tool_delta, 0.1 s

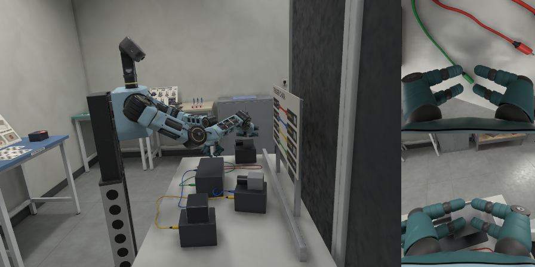R 245 426 1485, 25 60 76, 95 0 -31, 8, tips 19 -12 109, 19 12 109, -19 12 109, -19 -12 109. L 29 555 1485, 2 100 -3, -94 1 -33, 16, tips 19 16 109, 19 -16 109, -19 -15 109, -19 16 109. Base. Camera 1434, -2 26 97, 100 8 0

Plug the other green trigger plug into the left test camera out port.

R500500500500500500501t500500500i500500500m500500500r500500500 L498496502501500480500t500500500i500500500m500500500r500500500 B500500500
